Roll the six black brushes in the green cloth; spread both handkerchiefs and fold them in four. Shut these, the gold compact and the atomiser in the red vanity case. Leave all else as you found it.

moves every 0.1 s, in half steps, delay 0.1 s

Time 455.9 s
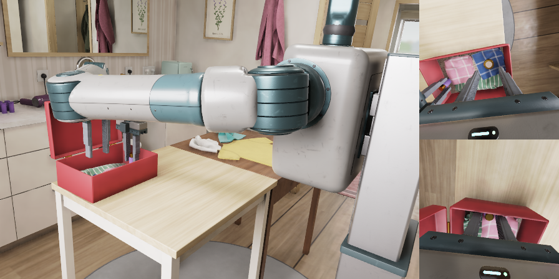C516 R428624562501600500583500444036e511546545 L410600512500600500440500420054e429535429

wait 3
R506490498
R506480498
R506464501
R504452500
R504438500
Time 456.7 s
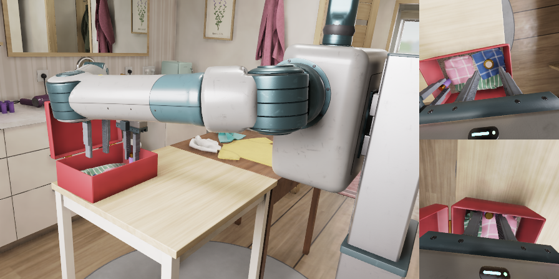C516 R428622562501600500583500444036e512545547 L410601512500600500440500420054e429535429

R506428498
R511412498
R519402500
R548410512
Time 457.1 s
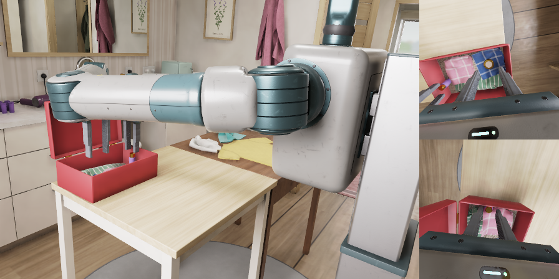C516 R428610562500600500582500443036e513539551 L410601512500600500440500420054e429535429

R577426524
R606450536
R620466542
R628476544
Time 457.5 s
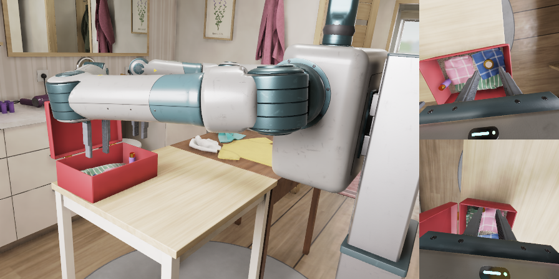C516 R438597565500600501582501443036e524534565 L410601512500600500440500420054e429535429

R627480542
R611484536
R588488529
R554494518
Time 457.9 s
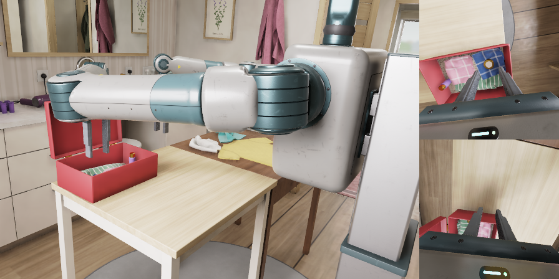C516 R458593571500600501582501443036e543534580 L410600512500600500440500420054e429535429

hold
R511502502
hold
hold
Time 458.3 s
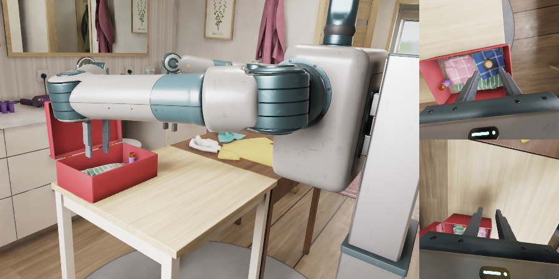C516 R464592573500600500582500443036e549534584 L410600512500600500440500420054e429535429

hold
hold
L500482507502500503500
L496462517505500508505
L493430530509500513500
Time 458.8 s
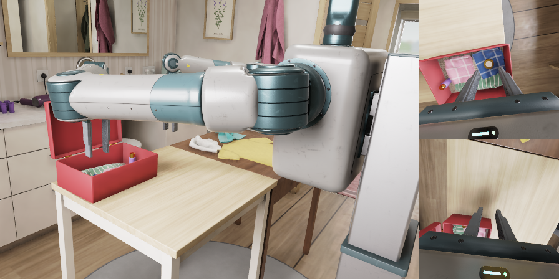C516 R464592574501600500582500443036e549534584 L410599512499600500440500420054e429535429

L492408539511498517503
L489394545515498519500
L487390546516498521503
L487388546516498521500e506434520
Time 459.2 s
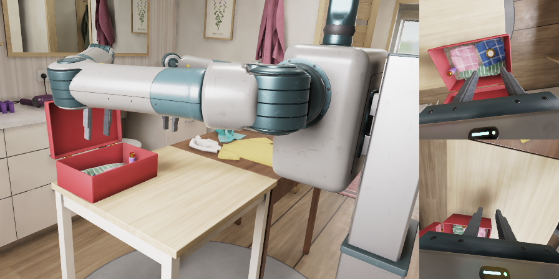C516 R465592574501600500582500443036e549534584 L408584518490599507441500419065e429529431

L487386546514498522504e510430522
L488386548514498522500e512432523
L486388552516498521503e515436524
L479394556517498522500
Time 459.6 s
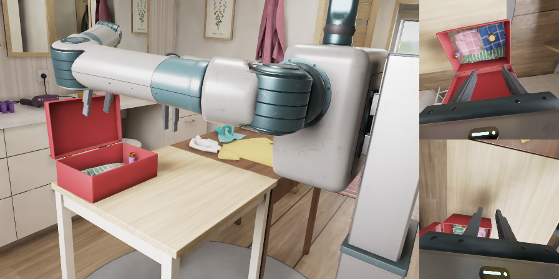C516 R464592573501600500582500443036e549534584 L405566526478596515442499418072e430518433

L471404562516500521500
L464424566512500519500
L456442569510500515500
L451460572509500513500
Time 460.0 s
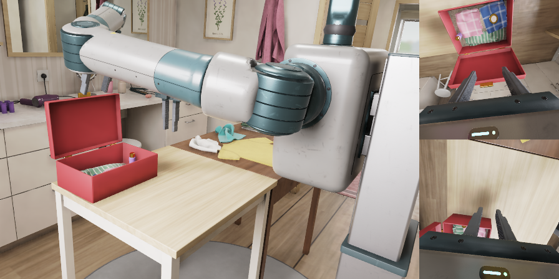C516 R464592573501600500582500443036e549534584 L400551537468592523442500418072e433510439

L448474571508500512500
L455484562506500510500
L464490547
L478494528503500505500
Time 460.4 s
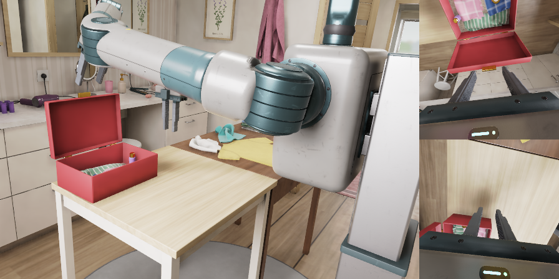C516 R464592574501600500582500443036e549534584 L392546548463589526442500418072e440507450

hold
hold
hold
hold
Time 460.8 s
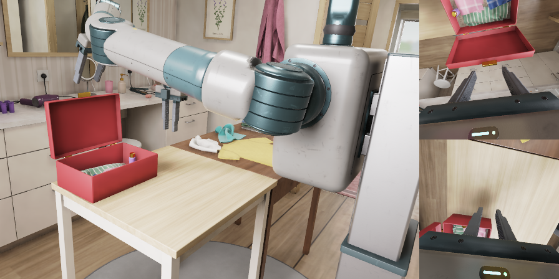C516 R464592574501600500582500443036e549534584 L389545551462589527442500418072e443506455

hold
L501508502
L498516501501500502497
L495526503
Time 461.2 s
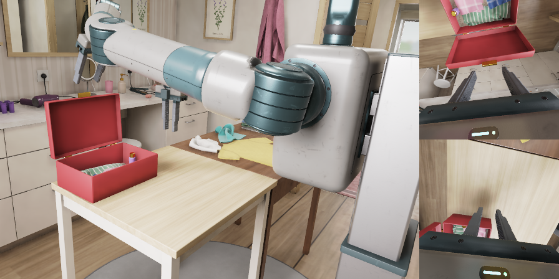C516 R465592574501600500582500443036e549534584 L389546551462588527442500418072e443507454

L492534505500500500496
L489538505
L490540506500500500500
L493534504
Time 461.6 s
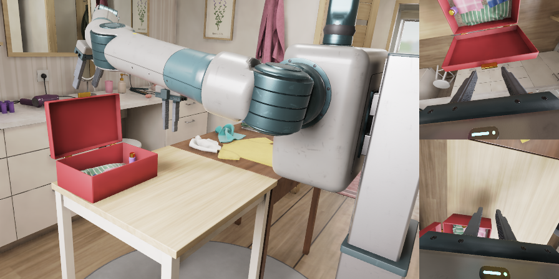C516 R464592574501600500582500443036e549534584 L387551552462588527442500418067e443509456

L495526503
L497516499
hold
hold
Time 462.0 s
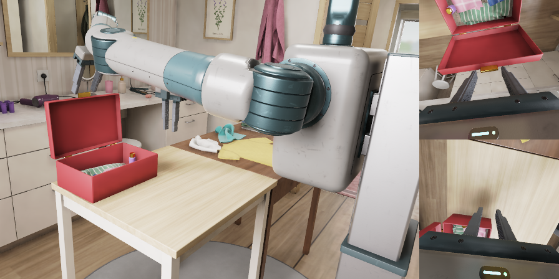C516 R464592574501600500582500443036e549534584 L386555552462588527442500418067e443512456

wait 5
L505500497
hold
hold
hold
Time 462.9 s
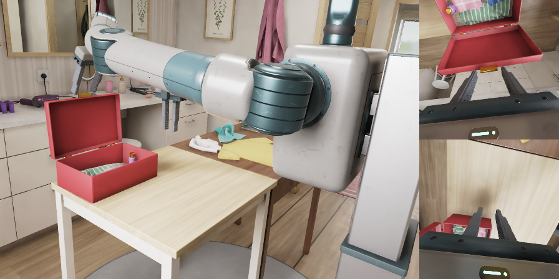C516 R464592574501600500582500443036e549534584 L386556552461588527442500418067e443512456

L504500500500500500497
L503504501500500500497
L501506502
L499510503
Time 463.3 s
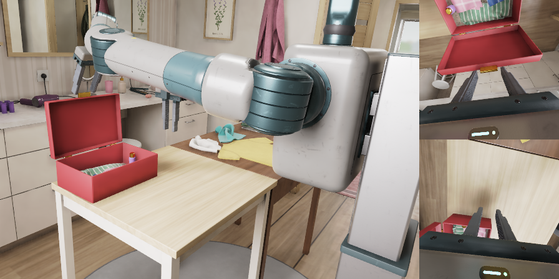C516 R464592574501600500582500443036e549534584 L386556552462588527442500418064e443512456

L499510503
L498510501
L498508501
L500506500
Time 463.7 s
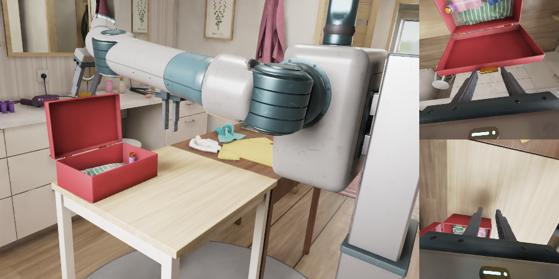C516 R464592574501600500582500443036e549534584 L385557553462588527442500418064e444513457

L503504501
hold
hold
hold
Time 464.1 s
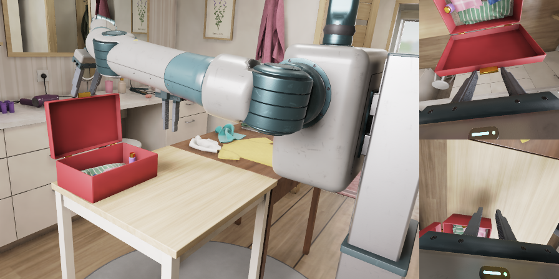C516 R464592574501600500582500443036e549534584 L384558553462588527442500418064e444514458

L503500498500498500494
hold
hold
L504500500500500500494
hold
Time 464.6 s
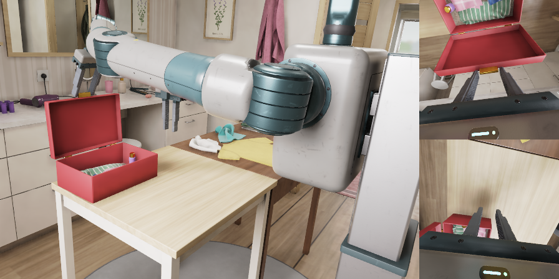C516 R464592574501600500582500443036e549534584 L384558553461588527443500418058e444514458

L504500500500500500494
hold
L503500498501500502494
hold
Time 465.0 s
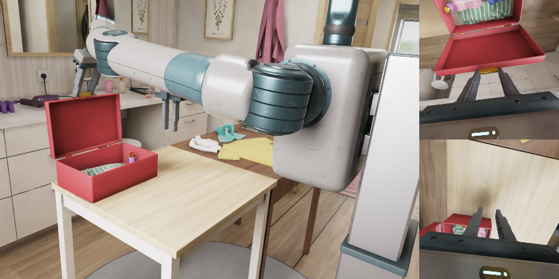C516 R464592574501600500582500443036e549534584 L384558553462588527443500418050e444514458

hold
hold
hold
L510498494e498490497
L517498489502502503500
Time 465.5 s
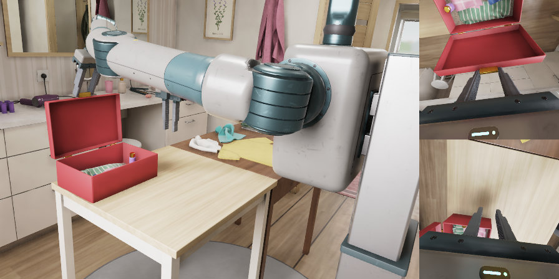C516 R465592574501600500582500443036e549534584 L384558553461588527443500418050e444514457

L529496482503502505500
L539496475503502505500
L544496469504502507500
L548498467504502507500
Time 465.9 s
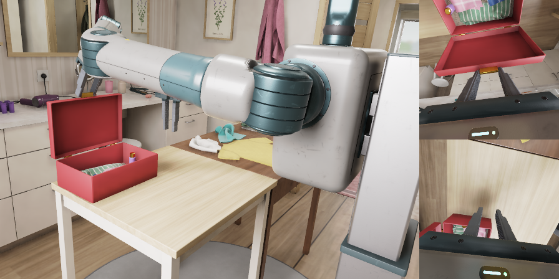C516 R464592574501600500582500443036e549534584 L388557550458586529443500418050e439514451

L546500468504502507500
L547502470504502507500
L545504471504502507500e480502458
L547506470504502507500e482500461
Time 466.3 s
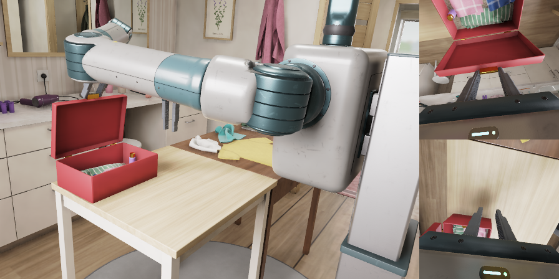C516 R464592574501600500582500443036e549534584 L395557545454583532443500418050e434515441

L547508470504502507500e485500465
L545510471504502507500
L544512472504502507500
L542514473504502507500
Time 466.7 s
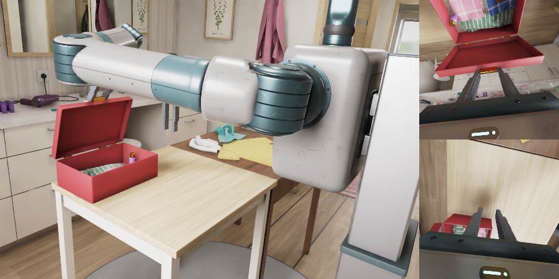C516 R464592573501600500582500443036e549534584 L402559540450579535443500418050e430516434

L537514476
L530512481501502502500
L520508487
hold
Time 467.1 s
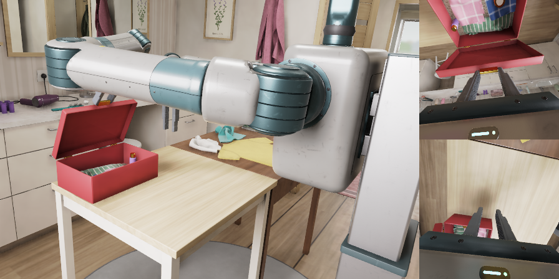C516 R464592573501600500582500443036e549534584 L408560537448577537442500418050e429518429

hold
hold
hold
L509504496501500502500
L518508491503500505500
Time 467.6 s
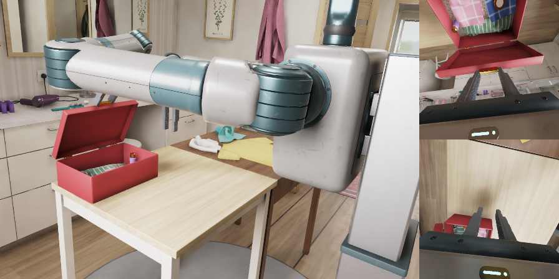C516 R464592574501600500582500443036e549534584 L408561536448577537442500418050e428519429

L530516483504500507500
L537524476505500508500
L542528473505500508500e495516484
L544532472505500508500e495518484
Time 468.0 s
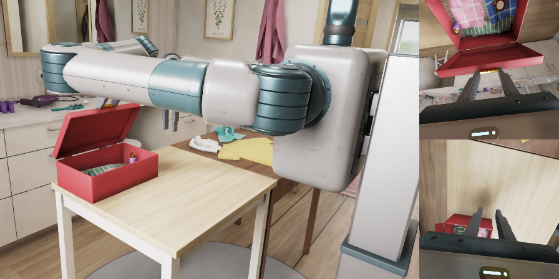C516 R464592573501600500583500443036e548534584 L412563533444573539443500418050e427521426

L543534475505500508500e495520484
L541538476505500508500e494520487
L541540476505500508500
L538542478505500508500
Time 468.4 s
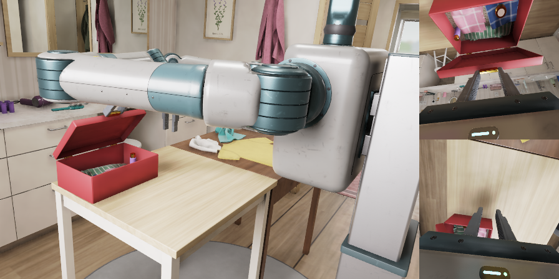C516 R464592573501600500582500443036e549534584 L419568528440568542443500418050e426524423

L536544479505500508500
L535546480505500508500
L533548481505500508500
L531548482506500510500
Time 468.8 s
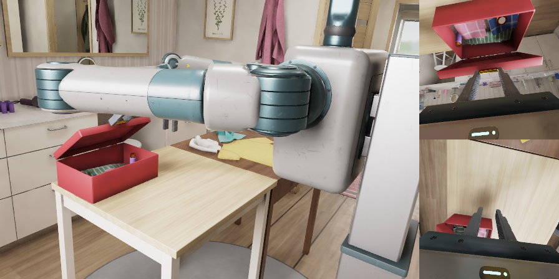C516 R464592573501600500582500443036e548534584 L425575524437563544443500418050e426530422

L530552483506500510500e502538496
L528552484506500510500e503536498
L525554487506500510500e504536500
L523554488506500510500e504538500
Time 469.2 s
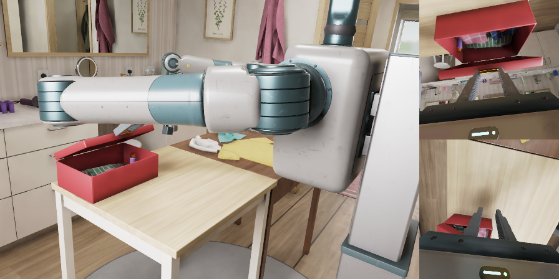C516 R464592573501600500582500443036e548534584 L429583521433557547443500418050e427536421

L518548491505500508500
L515544493504500507500
L513540494504500507500
L511538495504500507500
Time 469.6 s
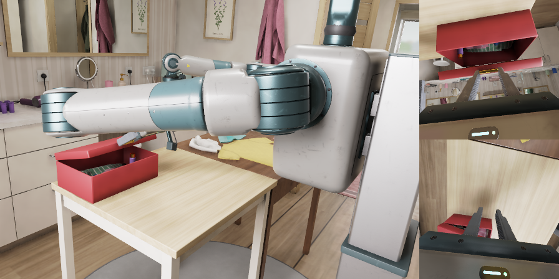C516 R464592573501600500582500443036e548534584 L432590519430553548443500418050e428543421

L511538495504500507500
L509536496503500505500
L508532497502500503500e504518500
L506524498502500503500e502510499
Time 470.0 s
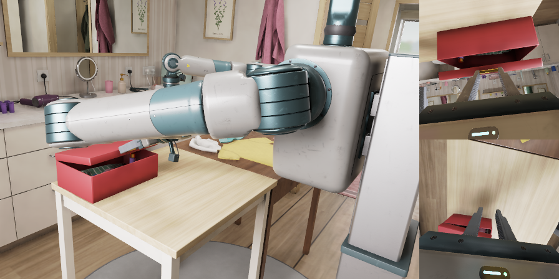C516 R464592573501600500582500443036e548534584 L434596518428549550443500418050e429549421

L504516500
hold
L503504501
hold
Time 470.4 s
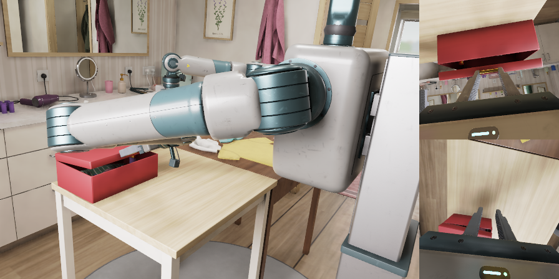C516 R464592573501600500582500443036e548534584 L434599518427547550443500418050e430551422

hold
L503502501
L503506501
L504508500
L504510500501502502500
L504510500
L504510500
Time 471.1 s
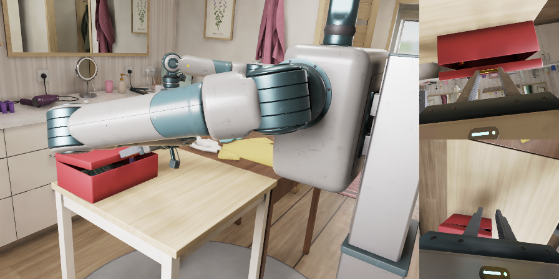C516 R464592573501600500582500443036e548534584 L434599518427547550443500418050e430552421

L504510500
L504510500
L504510500
L504512500502502499500
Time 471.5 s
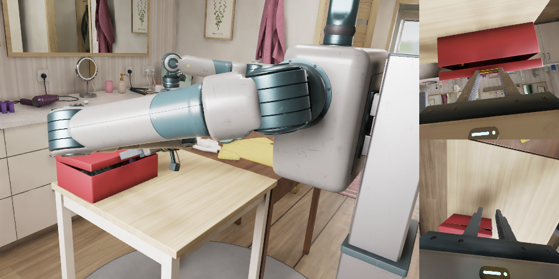C516 R464592573501600500582500443036e548534584 L434601518427546551443500418050e430553421

L504512500
L504512500503502501500
L504510500e499496498
L504510500
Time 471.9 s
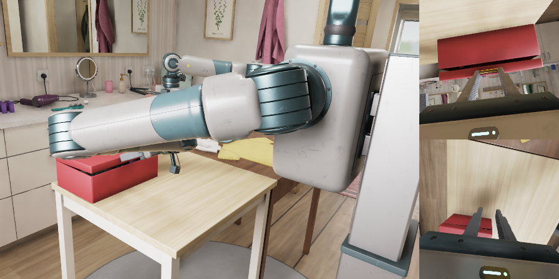C516 R464592573501600500582500443036e548534584 L435602518427545551443500418050e431555421

L504510500
L504510500500502500500
L504510500
L504512500
